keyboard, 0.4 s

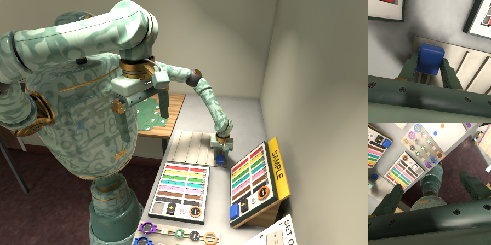R -89 302 458, 3 100 -2, -64 0 -77, 110. L 185 848 954, 0 100 0, -99 0 17, 43. Base. Camera 885, 0 55 84, 100 1 0

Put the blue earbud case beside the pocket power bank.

L> a3 r20 s3 x10
